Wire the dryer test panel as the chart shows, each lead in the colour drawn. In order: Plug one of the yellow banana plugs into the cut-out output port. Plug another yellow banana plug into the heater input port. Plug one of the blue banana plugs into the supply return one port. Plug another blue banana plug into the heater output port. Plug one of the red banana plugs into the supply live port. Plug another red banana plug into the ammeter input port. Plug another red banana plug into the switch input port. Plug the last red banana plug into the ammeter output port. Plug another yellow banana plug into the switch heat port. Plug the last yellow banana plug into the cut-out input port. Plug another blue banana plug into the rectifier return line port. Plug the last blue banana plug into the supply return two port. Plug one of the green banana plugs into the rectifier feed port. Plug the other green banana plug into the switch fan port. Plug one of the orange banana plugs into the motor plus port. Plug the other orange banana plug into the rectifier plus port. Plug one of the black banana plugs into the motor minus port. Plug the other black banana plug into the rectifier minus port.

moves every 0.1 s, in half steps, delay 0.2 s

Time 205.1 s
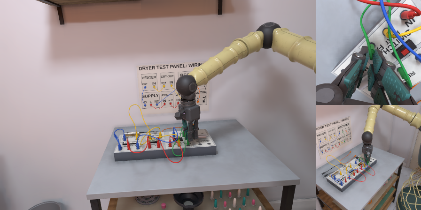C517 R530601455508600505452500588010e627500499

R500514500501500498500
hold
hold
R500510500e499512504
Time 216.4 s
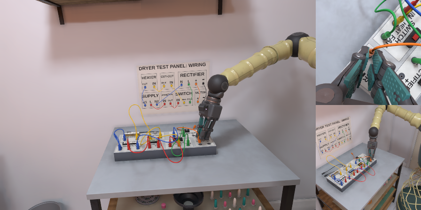C517 R543600455475596487456500590010e665511506

R500494500516500471500e426460486
R498496499516500471500
R497496497514500470500
R497496497513500472500
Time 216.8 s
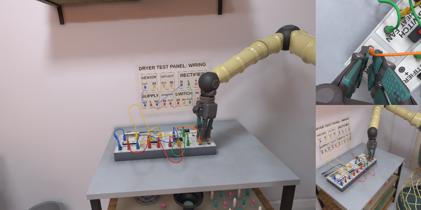C517 R544599455496600498456500590010e649502504

R498502499510500482500
R499510502e477504497
R502516501
R500518500
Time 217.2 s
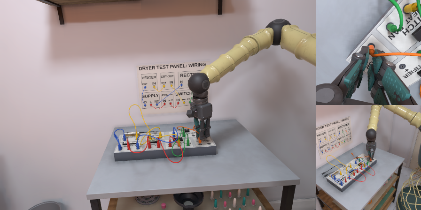C517 R543599455509600504456500590010e639498501

R501518498
R501520498
R501518498
hold
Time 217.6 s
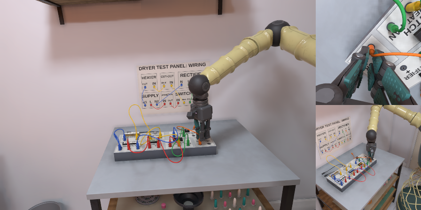C517 R543601455508600505456500590010e638499501

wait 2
R498508499
R498504499500500497515
R498502499
R498502499500500500500
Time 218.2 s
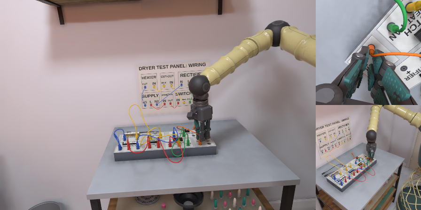C517 R543601455509600504456500590010e638498501

hold
R500496500
R500478500
R502454504500498500506e518484497
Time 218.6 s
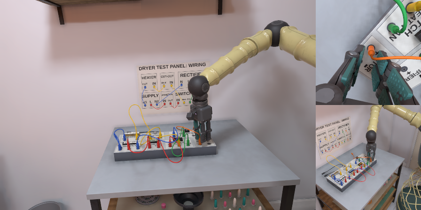C517 R543601455509599504456500590025e638498501

R502424520503492497500e522472492
R501408540505484491506e522464489
R501428575509474486500e516474490
R503460611512468482500e511488496
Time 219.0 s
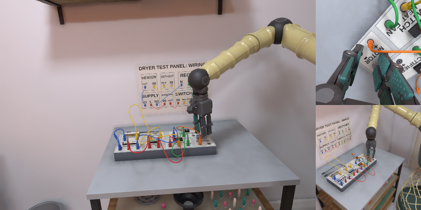C517 R544589458510599506453500588033e643492499

R502482631514466480500e506496499
R499492631515464481500
R501498629518464484500e500502500
R505504627520464485500e505508504
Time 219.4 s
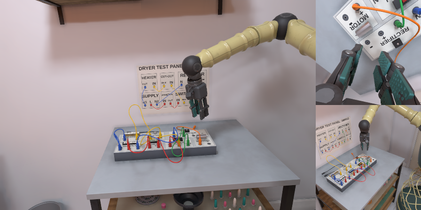C517 R544581482520596517433501574033e644491499

R507528624521464486500e498514506
R503554616520466488500e492522509
R500580592519470490500e484532510
R497592564516474493500e478538511
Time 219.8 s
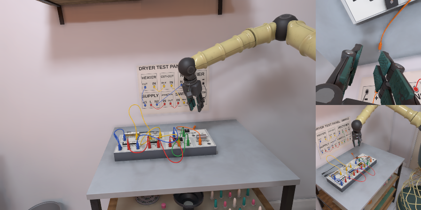C517 R545585509523591535416500554033e644494500

R497580542514480496500e481534510
R498556522510488498500e487522507
R499528507
hold
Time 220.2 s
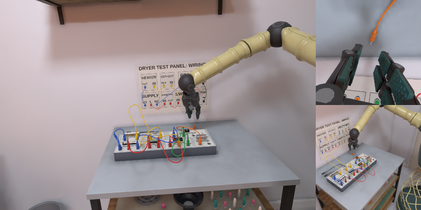C517 R545602522521586547408501540033e640501502

hold
hold
hold
R500520497499500502494
